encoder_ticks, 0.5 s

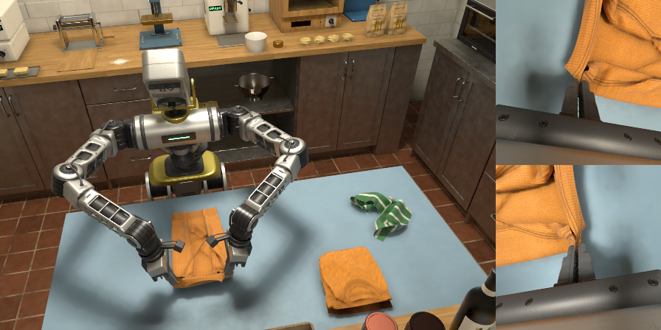R joints 100 25 -110 77 -67 62 -45, 536 -70 883, 6 29 -95, 100 0 6, 4. L joints 96 30 -103 78 -73 67 -46, 536 98 883, 6 -29 -96, -100 0 -6, 4. Torso joints 347. Base. Camera 1356 33 1932, -78 13 -62, 18 98 -2
3188,2331,794,2923,1282,2755,1536,4,3139,2390,876,2941,1214,2807,1529,4,347,0,0,2048

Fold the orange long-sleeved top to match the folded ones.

3284,2410,779,3141,1202,2709,1683,3,3215,2480,873,3157,1142,2777,1663,4,347,0,0,2048
